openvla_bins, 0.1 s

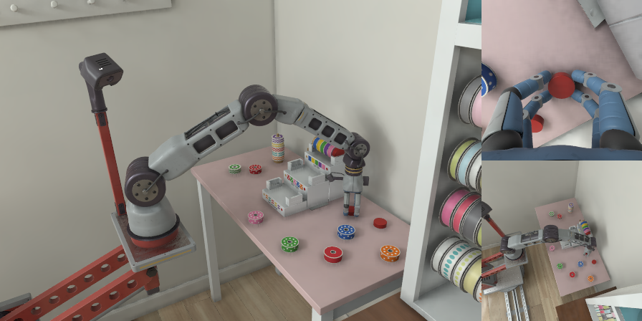R 403 176 1503, 6 90 43, 24 -43 87, 31, tips 19 -23 147, 18 24 147, -18 23 147, -18 -24 147. Base. Camera 856, -6 -90 -44

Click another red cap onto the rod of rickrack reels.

128 128 128 128 128 128 25 128 131 128 128 129 128 128 125 128 128 127 128 128 128 128
